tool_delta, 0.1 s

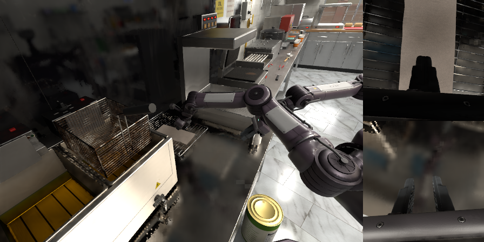R 266 553 667, -66 75 11, 20 3 98, 26. L -61 615 853, -34 86 38, 52 -16 84, 0. Camera 720, -4 55 83, 100 7 0

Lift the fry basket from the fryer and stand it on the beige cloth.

R501500501 L490485455505484500500
